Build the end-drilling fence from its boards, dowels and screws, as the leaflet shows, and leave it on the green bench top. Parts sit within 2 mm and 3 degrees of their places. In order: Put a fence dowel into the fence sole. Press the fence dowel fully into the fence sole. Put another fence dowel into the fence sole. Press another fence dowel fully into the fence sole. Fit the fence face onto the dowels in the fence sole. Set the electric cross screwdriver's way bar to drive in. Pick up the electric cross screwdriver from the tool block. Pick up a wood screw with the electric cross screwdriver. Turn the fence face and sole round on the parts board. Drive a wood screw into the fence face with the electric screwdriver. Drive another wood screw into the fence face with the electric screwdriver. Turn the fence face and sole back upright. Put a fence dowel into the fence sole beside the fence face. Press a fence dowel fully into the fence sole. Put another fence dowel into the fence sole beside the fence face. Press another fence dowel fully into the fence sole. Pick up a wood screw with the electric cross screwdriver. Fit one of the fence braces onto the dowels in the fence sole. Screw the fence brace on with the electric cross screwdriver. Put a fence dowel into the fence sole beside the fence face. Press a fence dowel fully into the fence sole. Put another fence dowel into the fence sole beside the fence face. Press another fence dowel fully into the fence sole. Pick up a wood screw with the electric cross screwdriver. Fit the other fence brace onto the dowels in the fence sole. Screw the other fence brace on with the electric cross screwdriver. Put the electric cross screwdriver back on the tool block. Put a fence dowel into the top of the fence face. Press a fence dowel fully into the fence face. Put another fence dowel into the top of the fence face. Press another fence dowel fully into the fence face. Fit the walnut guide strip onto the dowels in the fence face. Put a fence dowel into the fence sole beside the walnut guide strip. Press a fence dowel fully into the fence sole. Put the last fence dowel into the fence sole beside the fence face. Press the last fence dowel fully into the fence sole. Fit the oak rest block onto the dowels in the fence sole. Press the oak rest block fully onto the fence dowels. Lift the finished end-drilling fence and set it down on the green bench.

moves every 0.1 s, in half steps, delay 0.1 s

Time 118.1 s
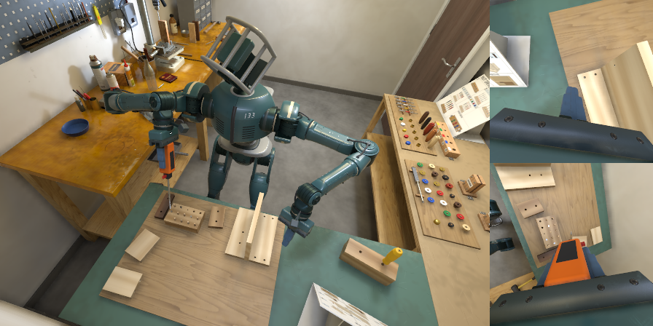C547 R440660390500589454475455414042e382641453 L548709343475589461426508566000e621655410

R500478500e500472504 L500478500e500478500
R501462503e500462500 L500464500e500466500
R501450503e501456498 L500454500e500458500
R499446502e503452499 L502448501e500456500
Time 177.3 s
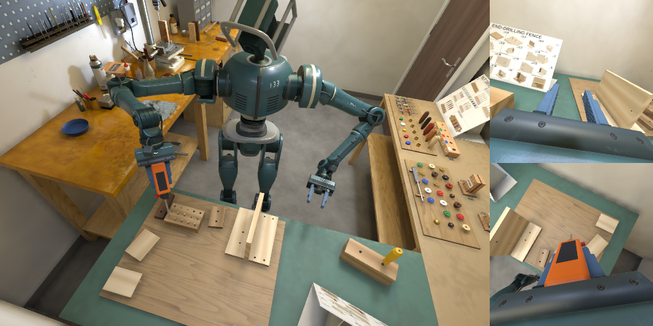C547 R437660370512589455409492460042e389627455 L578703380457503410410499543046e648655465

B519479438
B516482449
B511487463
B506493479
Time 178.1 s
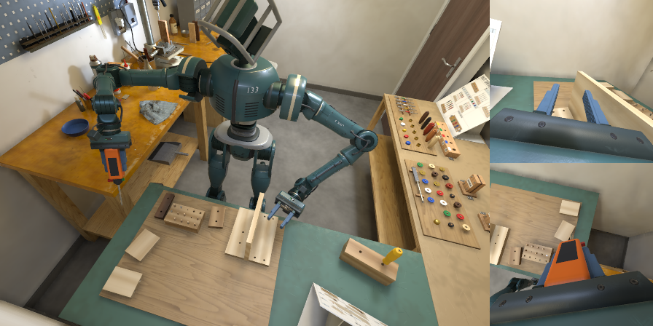C547 R400660382502589454402492481042e372627476 L539703361438503422422499562046e627655429

hold
L496480500496502499474
L489456502491506496500
L474430505481512493500
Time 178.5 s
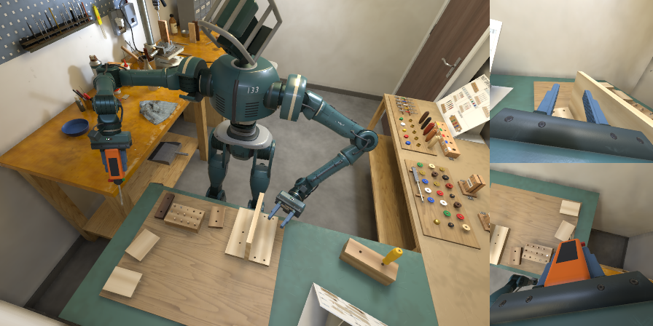C547 R400660382502589454402492481042e372627476 L539702361438502422422500562041e628655429

L462416509469518491500
L453418510460524487500
L446430512454528485500
L445444515450530485500
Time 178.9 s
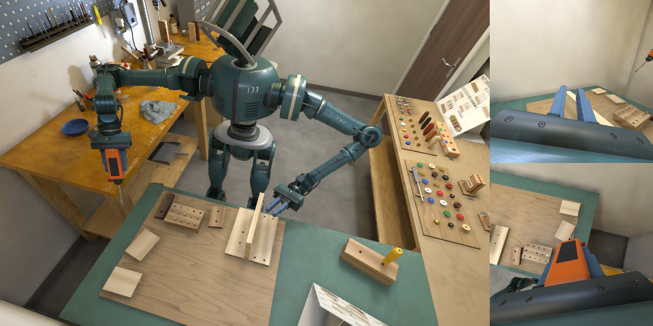C547 R400660382502589454402492481042e372627476 L532686362428491431431519570020e629651428

L447458516449530487500
L448468514449528487500
L449474517449528487500
L451480518447528486500
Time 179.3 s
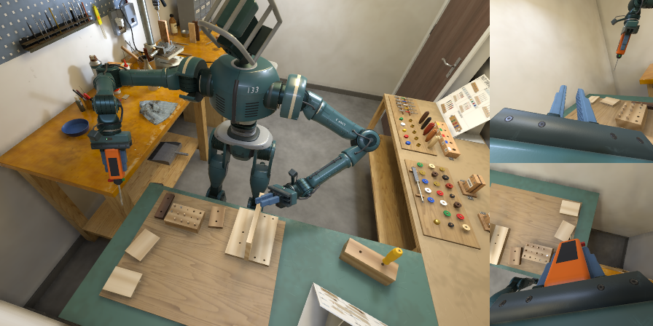C547 R400660382502589454402492481042e372627476 L520676365414478454450552569020e626654424

L453486516447526488500
L453490516449526489500
L455494517449528489500
L457496518448528491500
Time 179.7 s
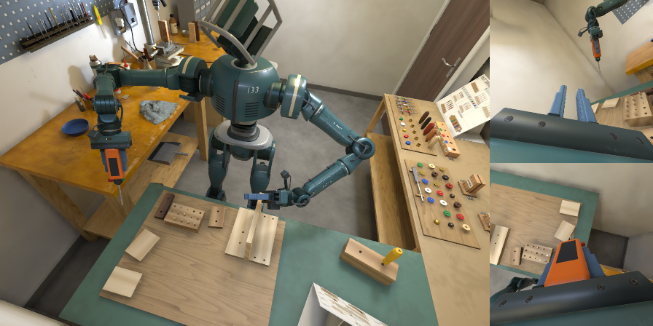C547 R400660382501589454402492481042e372627476 L510672368405473482468579551020e620657416

L458500516445526492500
L458504516447526493500e458496452
L460506515447526493500
L460508515447526493500
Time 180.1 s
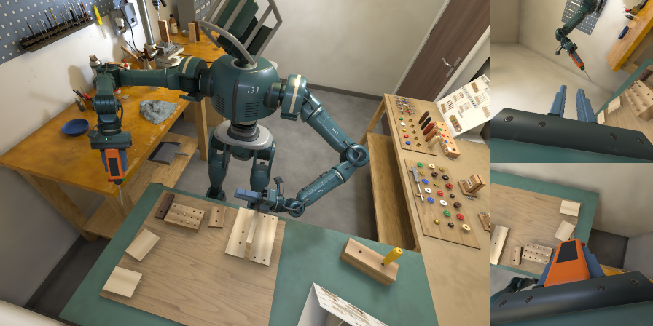C547 R400660382501589454402492481042e372627476 L500672372403477512480596521020e611658406

L460512515447526493500
L463514514446526495500
L465516513448526495500
L466518511448528495500
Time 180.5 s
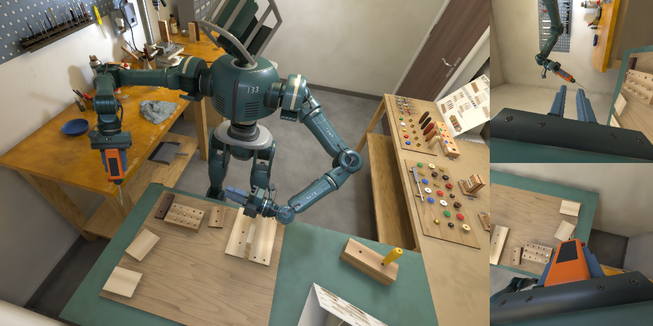C547 R400660382501589454402492481042e372627476 L492674375408491537485598485020e601657397

L466520511448528495500
L466524511446528495500
L467528509448528495500
L467530507448528497500
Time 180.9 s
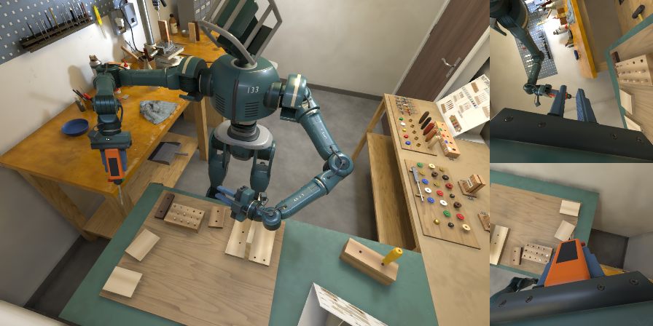C547 R400660382501589454402492481042e372627476 L484679377418513555481585452020e589654389

L467532507448528495500
L468532505448530495500
L469536503448530495500
L469542503448530495500
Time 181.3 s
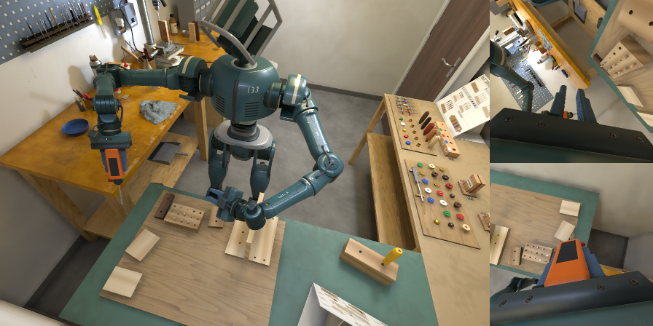C547 R400660382501589454402492481042e372627476 L477686379431537562469562428020e578650384

L469546503448530495500
L470548501450530496500
L470554499451530494500
L470564499451530494500
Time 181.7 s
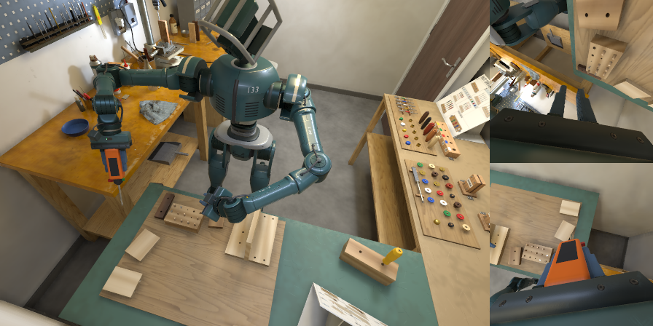C547 R400660382501589454402492481042e372627476 L470695379447562557452533419020e566646381

L471572498451530494500
L475582497456526492500
L478588496464522493500
L484576498475516497500
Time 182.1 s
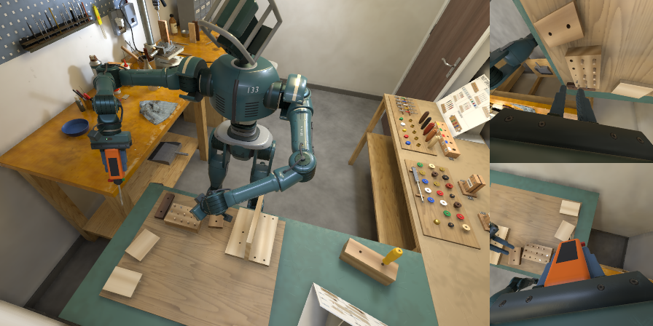C547 R400660382501589454402492481042e372627476 L464713379462584540434506425020e551646381

L492556499485510499500
L498528499492504499500
L500510500
hold
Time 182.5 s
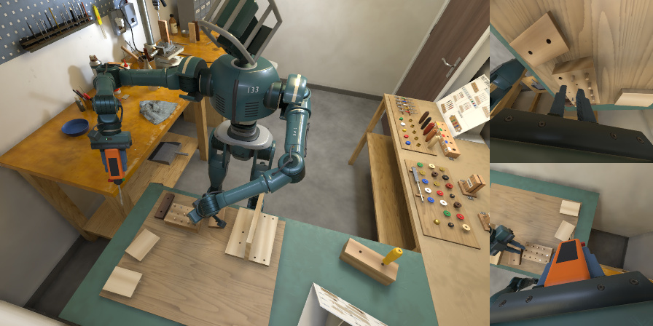C547 R400660382502589454402492481042e372627476 L462723379466588534429499429020e548649382

hold
hold
L500498500
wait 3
L500506500501500498500
L500512500500498496500
